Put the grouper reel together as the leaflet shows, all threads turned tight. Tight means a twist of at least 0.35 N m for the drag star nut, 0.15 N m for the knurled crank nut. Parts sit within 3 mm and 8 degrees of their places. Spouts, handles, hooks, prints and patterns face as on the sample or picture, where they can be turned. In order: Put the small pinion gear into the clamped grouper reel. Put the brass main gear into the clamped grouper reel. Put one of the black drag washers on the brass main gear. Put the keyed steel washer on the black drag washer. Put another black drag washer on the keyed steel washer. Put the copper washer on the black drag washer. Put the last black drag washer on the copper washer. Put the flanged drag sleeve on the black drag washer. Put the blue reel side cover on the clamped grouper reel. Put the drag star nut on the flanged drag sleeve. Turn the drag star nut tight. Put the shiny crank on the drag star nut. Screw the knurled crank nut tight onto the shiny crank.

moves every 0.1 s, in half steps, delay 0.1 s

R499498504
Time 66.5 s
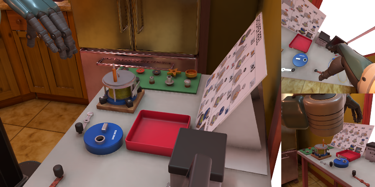C531 R448555400500600500587501450096t515488623i521606624m504606625r487607622l472604602e359545385

B502501505
B508502517
B516504533
R505502503 B523507549
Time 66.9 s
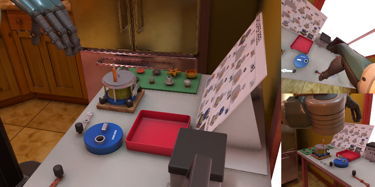C531 R455555404500600501589500454096t515488623i521606624m504606625r487607622l472604602e368545385

B528509561
B532510569
B533510571
B532511569
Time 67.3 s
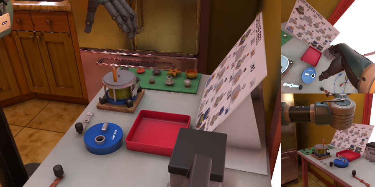C531 R487556427499600501596501472096t515488623i521606624m504606625r487607622l472604602e404545392

B529510562
B524508552
B517505539
B510503523
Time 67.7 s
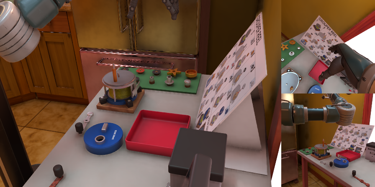C531 R509556451499600500599501488096t515488623i521606624m504606625r487607622l472604602e432545402

hold
hold
hold
hold
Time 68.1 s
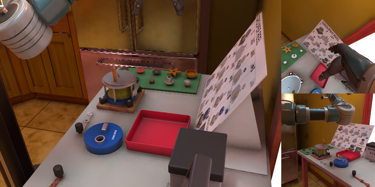C531 R509555452500600500599500489096t515488623i521606624m504606625r487607622l472604602e434545403

hold
hold
hold
hold
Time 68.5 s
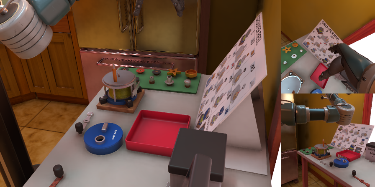C531 R510555453499600500599501489096t515488623i521606624m504606625r487607622l472604602e434545403

hold
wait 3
Ri501500500m501500500r500484501l500495502
Ri502500500r500456492l502471507
Rm502500500r502438465l506442491
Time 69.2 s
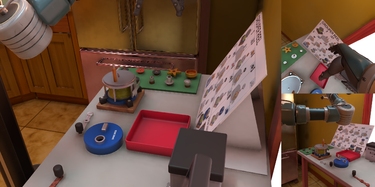C531 R510555453499600500599501489096t515488623i522605624m505606625r487588622l472595606e434545403

Ri502500500r503452448l507441463
Rr502478457l505466455
Rl501493468
Rl500501489
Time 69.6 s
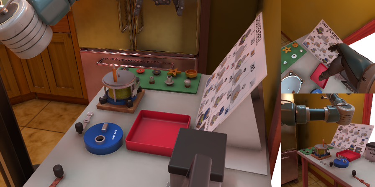C531 R510555453499600500599501489096t515488623i524605624m506606625r490540570l478539565e434545403

Rt500501500i500496501m500498500r500500496l500501494
R497494503t500507501i500490501m500493500
R497490503t500511501i500486501m500488500
R497498514t500514501i500488500m500488500
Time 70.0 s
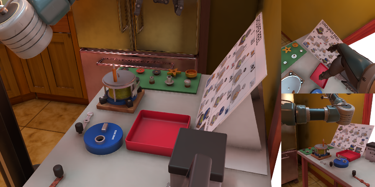C531 R510554453499600500599501489088t515494624i524595626m506600625r490540567l478540560e434545403

R495514525500498500500t500513500i500489500m500488500
R494536540500492500500t500512500i500489500m500488500
R492554545500488500500t500513500i500489500m500488500
R491572553500484500500t500506500i500496500m500489500
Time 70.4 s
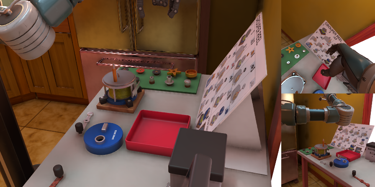C531 R509561459499600500600501494057t515510624i524581626m506584625r490540566l478540559e435548404

R491586559500482500500t500504500i500496500m500495500
R491594561500480500500t500503500m500496500
R490596563500480498500t500503500
R491596561500480498500t500505499i500497499m500496499r500501499
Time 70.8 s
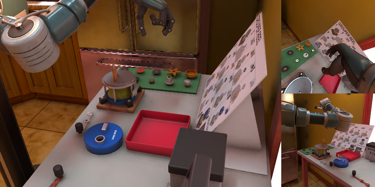C531 R508580472500600500600500508047t515515624i524577626m506577625r490540566l478540559e436558406

R491596559500480500500t500501500i500499500m501500500
R492596558500480500500
R490598557500480498500i500501500m500501500
R491596553498480498500r500500501
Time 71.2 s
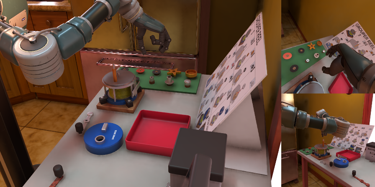C531 R506601484500600500597500523045t515516624i524577625m507577625r490541565l478540559e437568410

R491588549500482498500
R494576540500486500500e498544520
R494564529500488500500
R496546520
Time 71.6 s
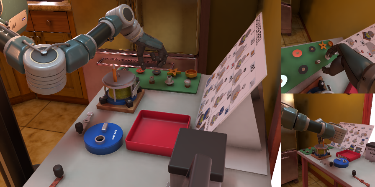C531 R505618492500600500594500534046t515516624i524577625m506577625r490540566l478540559e437576414

R497532514500496498500
R498520508
R497512503
hold
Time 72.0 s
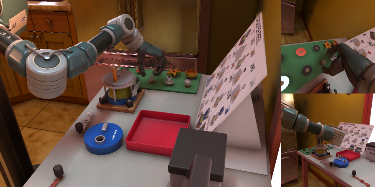C531 R505623494500600500594500535046t515516624i524577625m506577625r490540566l478540559e437579415

hold
R500498502
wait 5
R495498503
hold
hold
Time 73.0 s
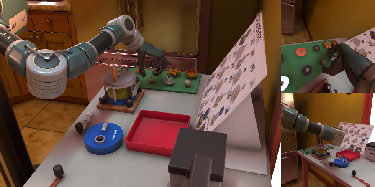C531 R505623494501600500594499535046t515516624i524577625m506577625r490540566l478540559e437579415

hold
R497508503t500505500i500496500m500496500
R497516503t500510500i500490500m500491500
R497520503t500512500i500488500m500489500
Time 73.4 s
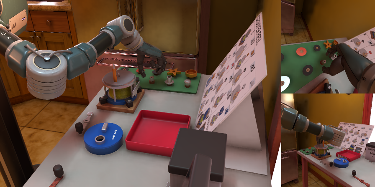C531 R504625494501600500594499535038t515520624i524573625m506573625r490540566l478540559e436580415

R497520503t500511500i500489500m500489500
R497518503t500510500i500490500m500489500
R498512502t500503500i500495500m500496500
Rt500503500i500496500m500496500
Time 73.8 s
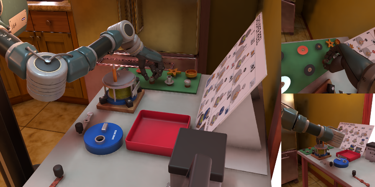C531 R504629494501600500594499535013t515532624i524560625m506560625r490540566l478540559e436581416

Rt500500499i500499500m500499500
R498500502t500507498i499497499m500496499r500500499l501500499
Rt501513496i499494498m500494497r500500497l501500497
Rt501508498i499496499m500496498
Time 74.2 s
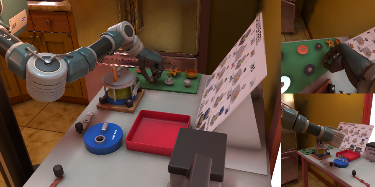C531 R504629494501600500594499535009t515535624i523558625m506559625r490540565l479540558e436581416

Rt501508498i499496499m500495498r500500497
Rt500509497r500500497l501500498
Ri499495498m500494498l501501498
Rr500500497l500501498
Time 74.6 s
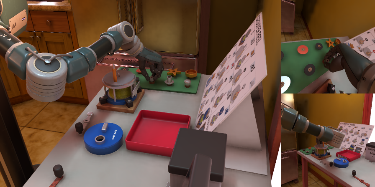C531 R504629494501600500594499535008t516535623i523558625m506559625r490540562l479540555e436581416

Rr500500497l500500498
hold
Rr500501497l500501498
hold
hold
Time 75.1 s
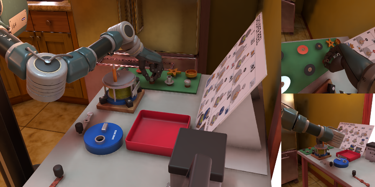C531 R504629494501600500594499535008t515535623i523557625m507559625r490541558l478541553e436581416

R498492502r500501499l500501498
R498486502
R496472501
R492462498r499501499
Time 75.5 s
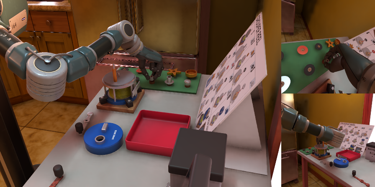C531 R504627494501600500594499535008t515535623i523557625m507559625r490542557l478542551e436580415

R482446488500498500500
R472438478500496502500
R461436465500494502500
R452440459500494500500
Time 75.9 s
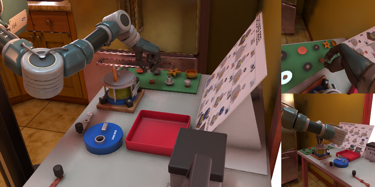C531 R500616490500600500593500537008t515535623i523557625m507559625r489542556l478542550e434574409

R445446453500494500500t500511497r500501500
R441454450500494502500t500512496i499495498m499493497
R437462450498494502500t501514496i499494498
R438468448500494500500t501515495m499492496
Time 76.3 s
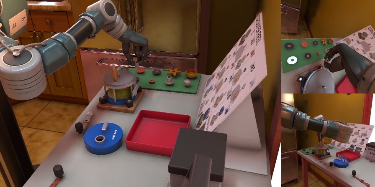C531 R488605480500600500591500541008t515535624i523557625m506558625r490543556l478542550e424568397

R445480453500494500500t501514495
R453492461500496502500i499493498
R467506474
R481514486
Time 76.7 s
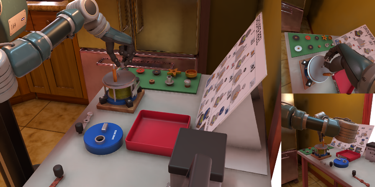C531 R477602470500600500590500544007t516536623i524557625m506558625r490543556l478542550e412565389

R491514496
R496508501
R498504502
Rt499513496i498494498m500493497
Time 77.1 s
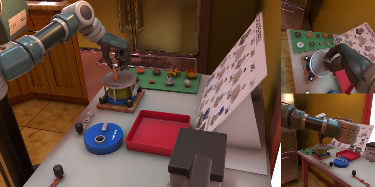C531 R476604469500600500590500544007t516536623i524557625m506558625r490543556l478542550e411565388

hold
hold
hold
Rt500512496i499495498m500494497
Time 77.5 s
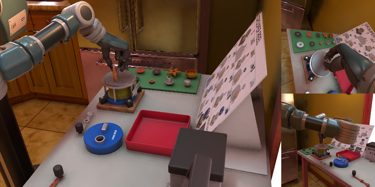C531 R476604468500600500590500544007t515535624i523557625m506558625r490543556l478542550e411565388

R500502502t500511496
hold
R498504502
R498504502t500512496m500493497
R498504502t500514495i499494498
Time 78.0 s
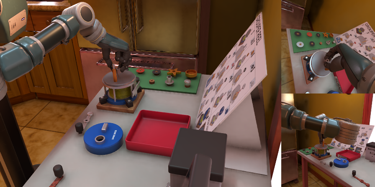C531 R476605468500600500590500544007t515535624i523557625m506559625r490543556l478542550e410566388

R500504502
R500504502
R498506502t499511496i499495498
R498506502t499508498i499496499m500495498
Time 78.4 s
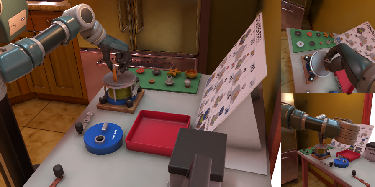C531 R476606468500600500590500544007t515536623i523557625m506559625r490543556l478542550e410566388

R498506502
R500508502
R500510502
R498510502t499508497i500496498
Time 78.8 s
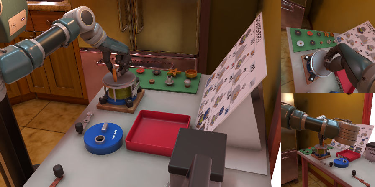C531 R476608468499600500590501544008t515535624i523558625m506559625r490543556l478542550e410567388

R498506502t499507498i500497499m500496499
R498504502
R500504502m500496498
Rt499508497m500495498
R498498502t499509497
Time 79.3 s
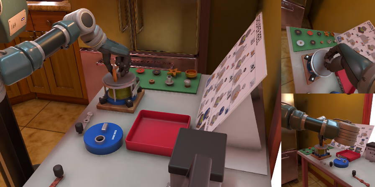C531 R476609468500600500590500544008t515535624i524557625m506559625r490543556l478542550e410567388

R498498502i499497499
hold
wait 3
Rt500504499i500498499m500497499
R498498502t500501500i500499500m500499500
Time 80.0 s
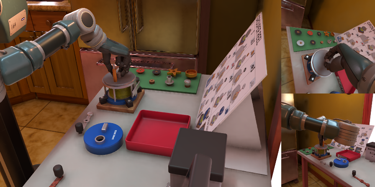C531 R476609468500600500590500544008t515535624i524558625m507559625r490543556l478542550e410567388

R500492502t500499500i500501500m500501500
R501488504t500498500i500502500m500502500
R509480508t500498500i500502500m500502500
R521476515t500498500i500503500m500503500
